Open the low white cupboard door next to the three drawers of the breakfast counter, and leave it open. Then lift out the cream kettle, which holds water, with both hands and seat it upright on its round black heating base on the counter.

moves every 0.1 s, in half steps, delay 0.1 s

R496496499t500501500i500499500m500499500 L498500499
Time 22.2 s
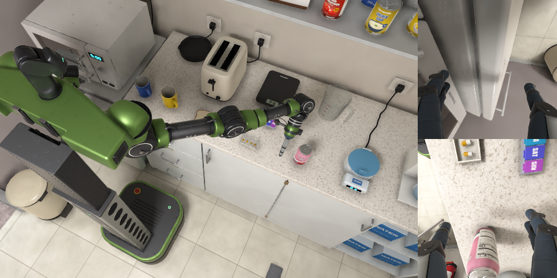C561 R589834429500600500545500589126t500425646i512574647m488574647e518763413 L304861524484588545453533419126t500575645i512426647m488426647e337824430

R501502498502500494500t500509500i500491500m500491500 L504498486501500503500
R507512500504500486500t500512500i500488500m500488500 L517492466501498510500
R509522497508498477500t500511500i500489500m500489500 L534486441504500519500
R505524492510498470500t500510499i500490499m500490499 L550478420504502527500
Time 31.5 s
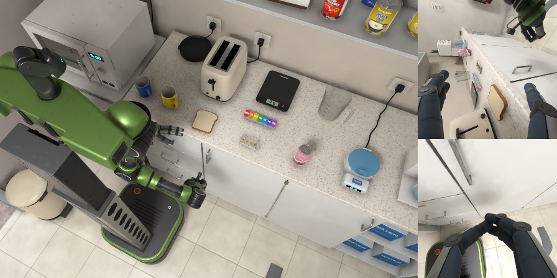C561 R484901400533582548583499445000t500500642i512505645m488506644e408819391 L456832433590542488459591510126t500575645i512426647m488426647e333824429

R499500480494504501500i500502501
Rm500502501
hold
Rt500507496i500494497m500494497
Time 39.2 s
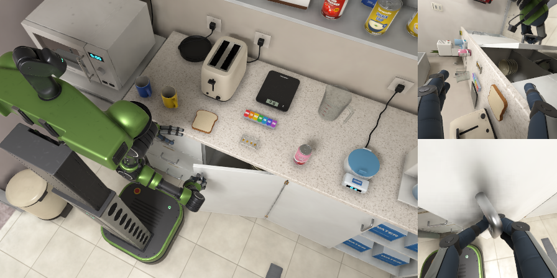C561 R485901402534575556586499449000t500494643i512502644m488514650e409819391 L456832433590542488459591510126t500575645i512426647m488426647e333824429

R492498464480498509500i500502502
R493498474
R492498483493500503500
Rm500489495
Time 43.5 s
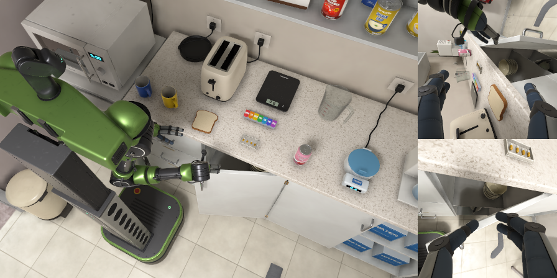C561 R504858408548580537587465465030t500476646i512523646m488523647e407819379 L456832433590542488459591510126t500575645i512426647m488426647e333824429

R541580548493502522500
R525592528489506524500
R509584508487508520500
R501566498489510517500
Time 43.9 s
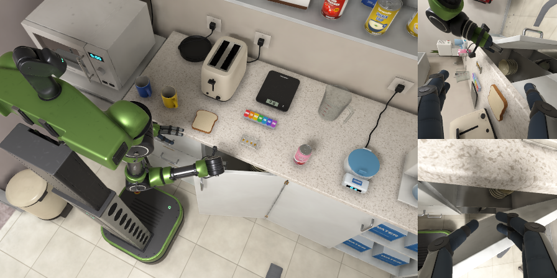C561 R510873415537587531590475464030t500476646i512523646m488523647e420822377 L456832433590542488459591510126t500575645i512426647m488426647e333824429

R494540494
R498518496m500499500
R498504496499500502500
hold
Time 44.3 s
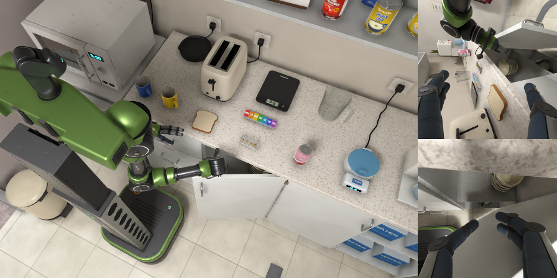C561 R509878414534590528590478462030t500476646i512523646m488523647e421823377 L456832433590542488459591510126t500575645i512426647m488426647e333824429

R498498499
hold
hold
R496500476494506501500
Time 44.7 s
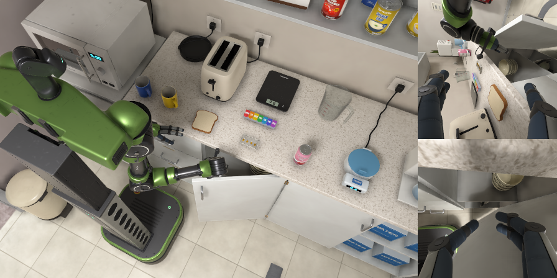C561 R509878414533590527590478463030t500476646i512523646m488523647e422823377 L456832433590542488459591510126t500575645i512426647m488426647e333824429

R494500451489514502500
R490500420482524505500
R489498402478530507500
R492500387476534508500m500501500
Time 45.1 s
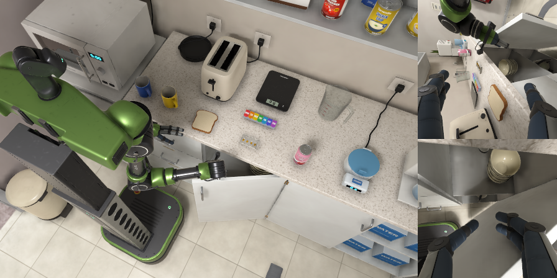C561 R508879403533593515586477455029t500476646i512523646m488522647e419822379 L456832433590542488459591510126t500575645i512426647m488426647e333824429

R496498385477536506500
R501498384476538504500
R507498386476538501500
R517498385475538498500
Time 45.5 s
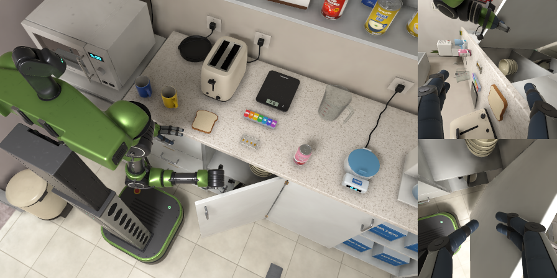C561 R509879382532595495575472440030t500476646i512523646m488523647e418822381 L456832433590542488459591510126t500575645i512426647m488426647e333824429

R525500385476536496500
R534500386477536495500
R541500386478532493500
R549498388480530490500
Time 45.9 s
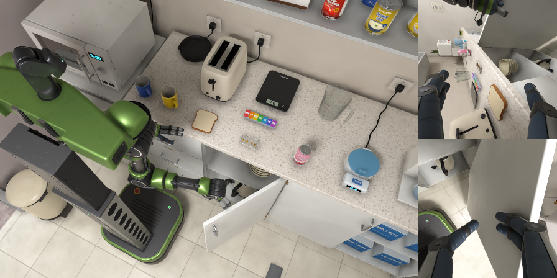C561 R514879361531592475560461430029t500476646i512523646m488522647e424823383 L456832433590542488459591510126t500575645i512426647m488426647e333824429

R554498392483526489500
R560498396484522487500
R565500399487518487500
R572500404488514485500
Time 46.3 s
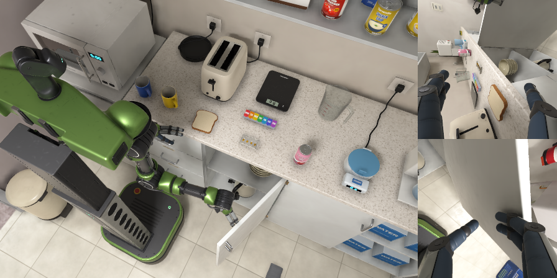C561 R525879342533587462546451426029t500476646i512522646m488523647e434824380 L456832433590542488459591510126t500575645i512426647m488426647e333824429

R578500410491512485500
R582498417492508483500
R581498426494506484500
R573496440496502488500
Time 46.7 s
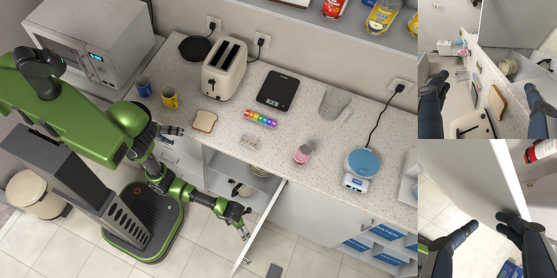C561 R538879328537582456537444426029t500476646i512522646m488523647e444823376 L456832433590542488459591510126t500575645i512426647m488426647e333824429

R557496456497500491500
R532496476
hold
R499498497499500497500
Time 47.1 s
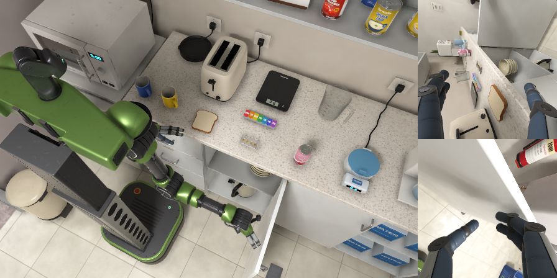C561 R548879320541579455534441427030t500476646i512523646m488523647e453822371 L456832433590542488459591510126t500575645i512426647m488426647e333824429

hold
R497498501
hold
hold
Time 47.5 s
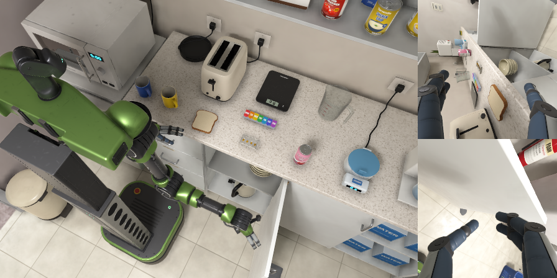C561 R548879320542579455534440427030t500476646i512523646m488523647e453822371 L456832433590542488459591510126t500575645i512426647m488426647e333824429

hold
hold
R493492507501488496500t500494500i500506500m500506500
R486486517499474490500t500486500i500514500m500514500
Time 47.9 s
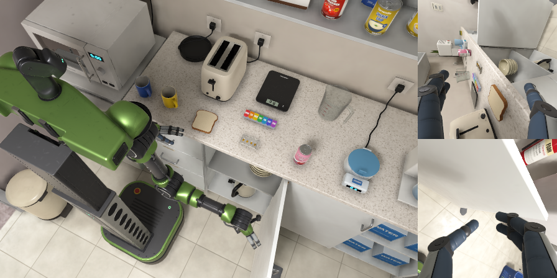C561 R548878321543578455534440428032t500475646i512524646m488524647e452822372 L456832433590542488459591510126t500575645i512426647m488426647e333824429

R482484531499456483500t500479500i500522500m500522500
R481486545497444479500t500475500i500526500m500526500
R481486555497436475500t500477500i500524500m500524500
R481486562494432472500
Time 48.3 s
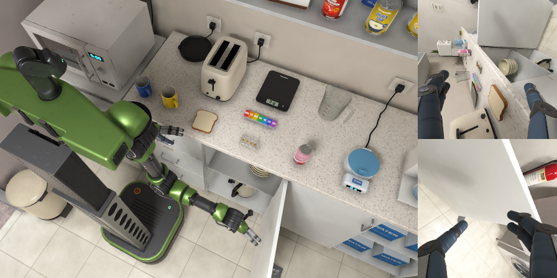C561 R545876328563572471548434441085t500448646i512550647m488550647e443823376 L456832433590542488459591510126t500575645i512426647m488426647e333824429

R481486562491432470500
R483486563488432471500t500497499
R483484563485432469500
R485482564483432467500
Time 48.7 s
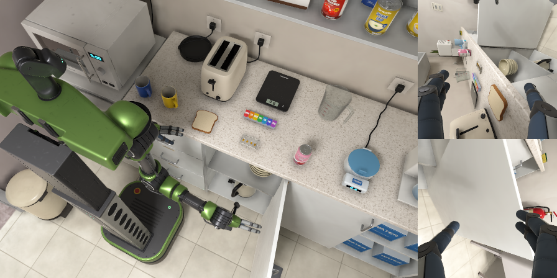C561 R543873340582558498554422468100t500441645i512558647m488558647e434824381 L456832433590542488459591510126t500575645i512426647m488426647e333824429

R487482563480434465500
R489482562477436466500
R488484559474436466500
R491482558474438466500
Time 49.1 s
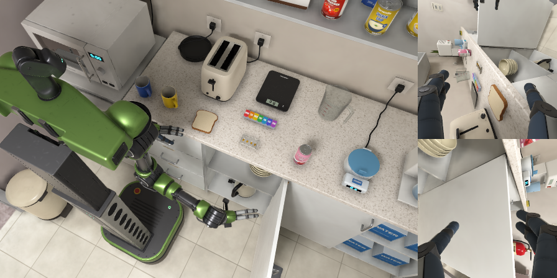C561 R541870352587541526543410500100t500441645i512558647m488558647e429823385 L456832433590542488459591510126t500575645i512426647m488426647e333824429

R492482557472438465500
R493480558470440466500
R495480556466440464500
R495480556466442464500
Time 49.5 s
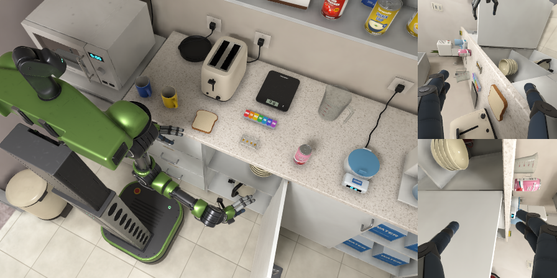C561 R540866363580531551518406529100t500441645i512558647m488558647e427823386 L456832433590542488459591510126t500575645i512426647m488426647e333824429

R494480553465444463500
R496478554465444463500
R497476553463446462500
R498476551462446459500
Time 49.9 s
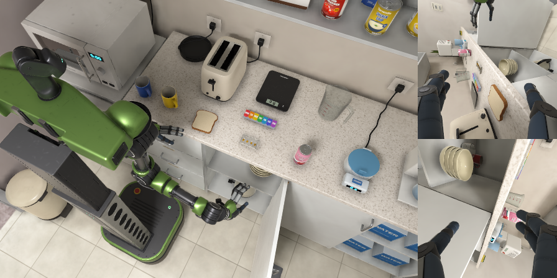C561 R540863373566527570483415549100t500441645i512558647m488558647e426823386 L456832433590542488459591510126t500575645i512426647m488426647e333824429

R498476551462448459500
R498476551462448459500
R500476552461450458500
R500476552461452458500
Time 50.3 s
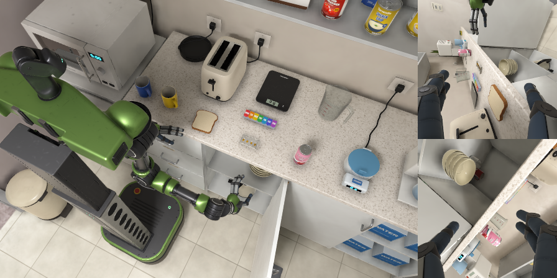C561 R539859381550530581451433556100t500441645i512558647m488558647e426823385 L456832433590542488459591510126t500575645i512426647m488426647e333824429

R498474554460452455500
R500474552462454456500
R499474549465458455500
R499476545467462459500
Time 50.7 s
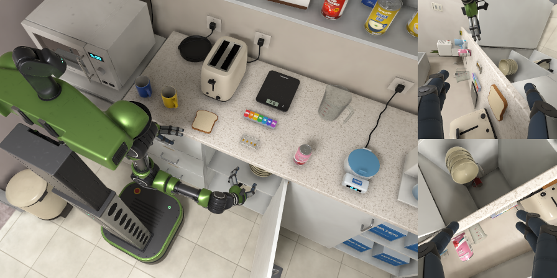C561 R539855391535540585421464549100t500441645i512558647m488558647e426823384 L456832433590542488459591510126t500575645i512426647m488426647e333824429

R499478538472468465500
R499484528478476471500
R499490516488486482500
hold
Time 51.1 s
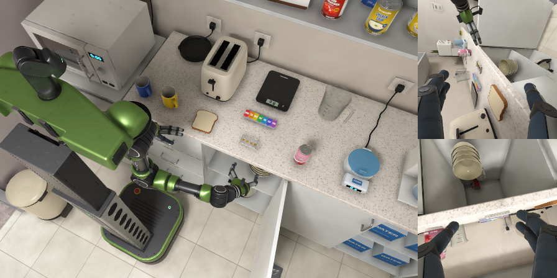C561 R539852398528548583408490537100t500441645i512558647m488558647e425823383 L456832433590542488459591510126t500575645i512426647m488426647e333824429

hold
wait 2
R498502499 L498502499
R497508501e500510500 L497508501e500510500
R497516501e497518501 L497516501e500518500
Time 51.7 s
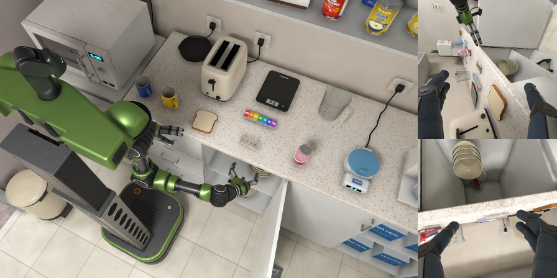C561 R540852398528548583407491536100t500441645i512558647m488558647e425823383 L456832433590542488459591510126t500575645i512426647m488426647e333824429

R497524501e497528501 L497526501e500528500
R498530499e500534500 L498532499e500534500
R498538499e500542500 L498540499e500542500
R498546499e500548500 L497546498e500548500
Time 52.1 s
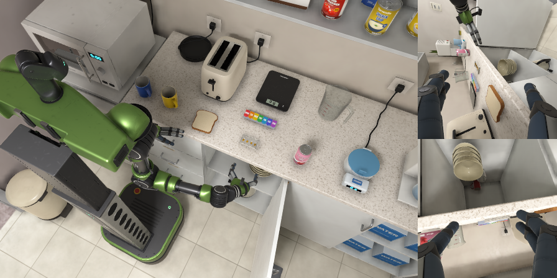C561 R539857398528548583407491536100t500441645i512558647m488558647e425829383 L456837433590542488459591510126t500575645i512426647m488426647e333830429

R498554499e500550500 L498554499e498550499
R498560499e500550500 L498560499e496550499
R498554499e500550500 L498556499e497550501
R498552499e499550502 L496552499e498550499
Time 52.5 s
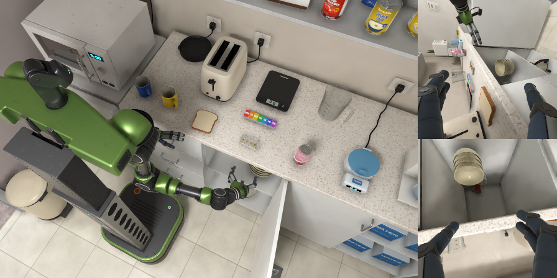C561 R540867398528548583407491536100t500441645i512558647m488558647e425838383 L456847433590542488459591510126t500575645i512426647m488426647e332838429

R496548499e497550501 L496548499e500550500
R496548499e497550501 L497548501e500550500
R497548501e499550502 L498548499e500550500
R498550499e500550500 L498550499e500550500
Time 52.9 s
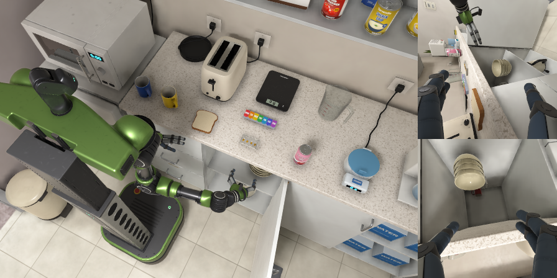C561 R539876398528548583407491536100t500441645i512558647m488558647e425847383 L456856433590542488459591510126t500575645i512426647m488426647e332847429

R498550499e500550500 L498552499e500550500
R498548499e500550500 L498550499e500550500
R498546499e500550500 L497546501e500550500
R498548499e500550500 L497548501e500550500
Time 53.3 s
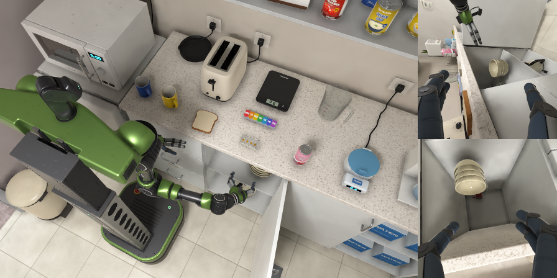C561 R539885398528548583407491536100t500441645i512558647m488558647e425856383 L456865433590542488459591510126t500575645i512426647m488426647e332856429

R498548499e500550500 L497548501e500550500
R497548501e500550500 L498548499e500550500
R497546501e500550500 L498546499e500550500
R497550501e500550500 L498550499e500550500
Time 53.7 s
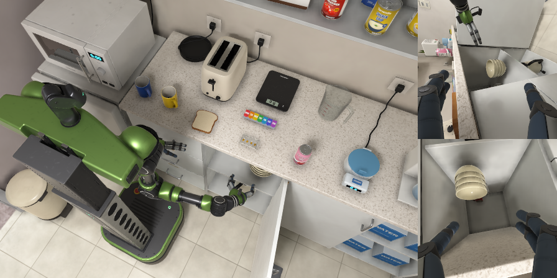C561 R539894398528548583407491536100t500441645i512558647m488558647e425865383 L456874433590542488459591510126t500575645i512426647m488426647e332865429

R498550499e500550500 L498550499e500550500
R498548499e500550500 L498550499e500550500
R498546499e500550500 L498548499e500550500
R498546499e500550500 L498548499e500550500
